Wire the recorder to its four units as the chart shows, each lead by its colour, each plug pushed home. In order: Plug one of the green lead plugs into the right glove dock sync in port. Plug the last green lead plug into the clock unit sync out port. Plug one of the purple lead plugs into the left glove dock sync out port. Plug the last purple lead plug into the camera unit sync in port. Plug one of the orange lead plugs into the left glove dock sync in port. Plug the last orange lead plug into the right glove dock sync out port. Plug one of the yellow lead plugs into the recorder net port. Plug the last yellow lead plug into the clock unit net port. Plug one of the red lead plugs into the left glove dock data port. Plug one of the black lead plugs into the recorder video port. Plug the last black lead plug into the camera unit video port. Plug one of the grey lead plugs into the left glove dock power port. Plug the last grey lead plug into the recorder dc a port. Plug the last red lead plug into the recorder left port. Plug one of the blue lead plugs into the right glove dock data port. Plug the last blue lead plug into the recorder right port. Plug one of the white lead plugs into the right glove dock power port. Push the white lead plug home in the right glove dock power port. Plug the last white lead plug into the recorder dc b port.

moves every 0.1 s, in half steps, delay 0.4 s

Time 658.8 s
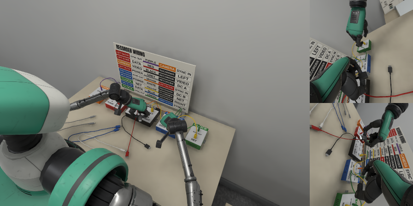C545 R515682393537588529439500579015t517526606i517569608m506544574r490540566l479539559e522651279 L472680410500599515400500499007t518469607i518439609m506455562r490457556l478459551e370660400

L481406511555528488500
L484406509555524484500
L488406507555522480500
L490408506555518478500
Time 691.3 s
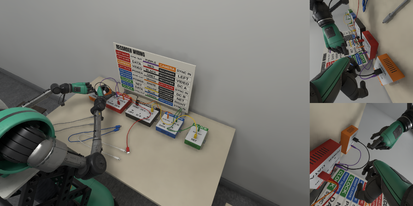C545 R423687474560517578421500561015t517526606i517569608m506544574r490540566l479539559e426677339 L380694487524552582404502527018t517476606i517430608m507456572r490459562l478461557e285682401

L483470465460490506500
L493486484480496503500r500501501
hold
hold
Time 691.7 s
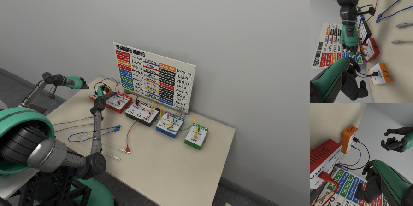C545 R423687474560517578421500561015t517526606i517569608m506544574r490540566l479539559e426677339 L374686477509578562401501514018t517476606i517430608m507457574r490459564l478461559e291682402

hold
hold
R533498483486498509500 L507508482492476500500t500498500i500501500e494502498
R564498467471498521500 L513518467484452499500t501495499i501505498r500500499l500500499e494502494
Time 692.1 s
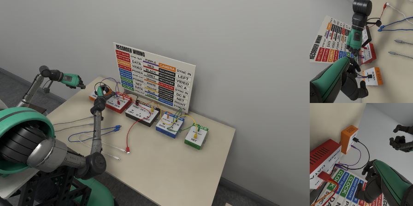C545 R423687474560517578421500561015t517526606i517569608m506544574r490540566l479539559e426677339 L371682472504588547400500509018t517476606i517430608m507457574r490460566l478461560e295682405

R584498456463500526500 L518522457478440497500t500498500i500502500r500500501l501500500e501504488
R582500456463500526500 L520522457478440495500t500497499i500504499r500499500l501500499e504502490
R574500461467500525500 L516522459480438493500t500492497i501508497m500500497r500499498l501500498e504502490
R559498471473500521500 L514524459480438491500t500501500i500501500m500500501r500499500l500501500e509504488
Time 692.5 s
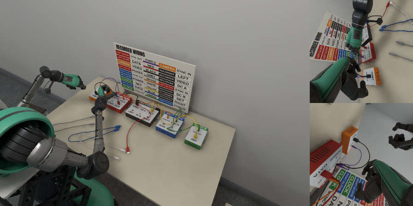C545 R427687472559524577421500561015t517526606i517569608m506544574r490540566l479539559e430675339 L371684470500590543400500498017t517475606i517431608m507457574r490460566l478461560e295682405

R535498483483500513500 L514524459480438489500t501497499i501504499m500500499r500500499l500500499e506502492
R514500493 L516524457483440487500t500504502i499495502m500500502r500501501l500500501e502502498
L516522459485440485500e502500498
L514524457487440483500r500500501l500500501e507504488
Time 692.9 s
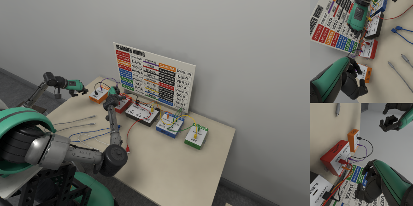C545 R442688463553551568421500561015t517526606i517569608m506544574r490540566l479539559e452657335 L374688461488596526410500457007t517469604i518438605m507457572r490459565l479461558e295682403

L516524457487438481500e504502490
L516528457489438479500e502502494
L516530459493438480500e502502494
L514536457495440480500e509506480
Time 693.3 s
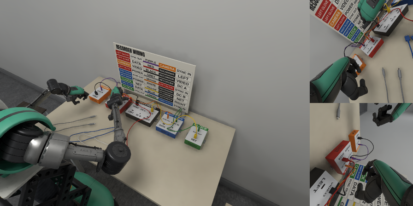C545 R445688462551556566421500561015t517526606i517569608m506544574r490540566l479539559e456651335 L377694451490599509436500423011t517472606i517434607m507457574r490460565l479461559e296683402

L516548457497440478500e514510457
L516562459499442478500e517512439
L514576465499452482500e511508440
L509580474501466488500e504504454
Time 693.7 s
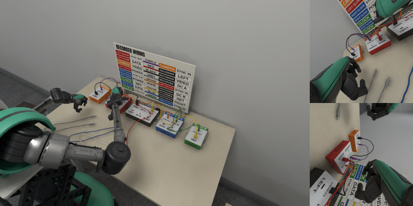C545 R445688462551556566421500561015t517526606i517569608m506544574r490540566l479539559e456651335 L381700442502600500474501403012t517472606i517433607m507457574r490460566l479461559e296683400

L505556486500482494500e501502476
hold
L500502500
L500498500500500500500
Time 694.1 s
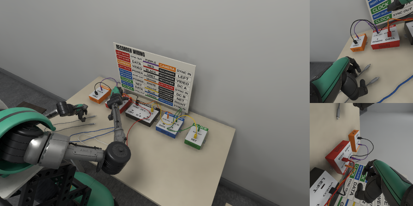C545 R445688462551556566421500561015t517526606i517569608m506544574r490540566l479539559e456651335 L384715434516599502513500401012t517472606i517433607m507457574r490460566l479461559e299685387

L502504500
L510522500e501498520
L520542501e505496528
L518546503e507498520
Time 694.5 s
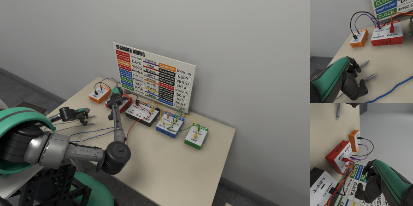C545 R445688462551556566421500561015t517526606i517569608m506544574r490540566l479539559e456651335 L385718433517598503516500401012t517472606i517433607m507457574r490460566l479461559e299686386

L514538501
L506526498
L502516498
L498510500
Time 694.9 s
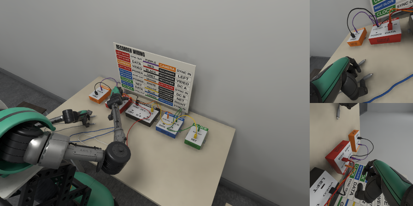C545 R445688462551556566421500561015t517526606i517569608m506544574r490540566l479539559e456651335 L387724433517599503516500401012t517472606i517433607m507457574r490460566l479461559e299685389

hold
hold
Lt500495500i500504500
hold
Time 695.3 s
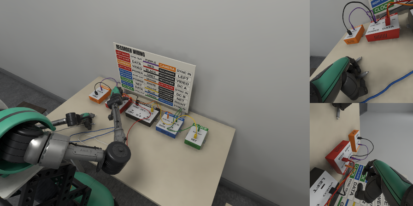C545 R445688462551556566421500561015t517526606i517569608m506544574r490540566l479539559e456651335 L388729433517599503516500401012t517472606i517433607m507457574r490460566l479461559e300685390

Li500505500
Li500504500
Li500504501
Lt500499501i500504501
Lt500498500i500505500
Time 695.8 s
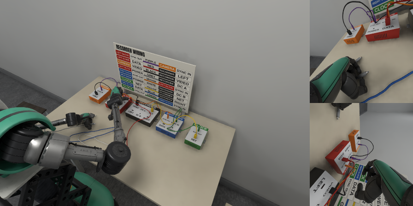C545 R445688462551556566421500561015t517526606i517569608m506544574r490540566l479539559e456651335 L388729433517598502516500401006t517468606i518437607m507457574r490460566l479461559e300685390

Lt500497500i501505500
L500500500t500499500i500501500
L500494500t500499499i500502499m500500499
L500488500t501496497i501504497m500500497r500500497l500500498
L500482500t501494497i501506496l501500497
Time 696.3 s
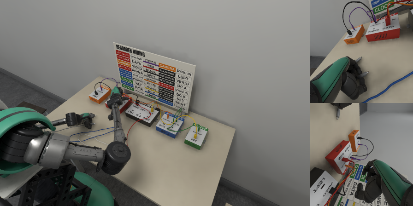C545 R445688462551556566421500561015t517526606i517569608m506544574r490540566l479539559e456651335 L388729433517598503516500401002t517466606i518442608m507457574r490460566l479461559e300685390

L500480498m500500497r500500497
L500478498t500494498i501507497m500500497r500500497l501499497
L500476500m500500497r500500497
L500476500m500500497l500500498
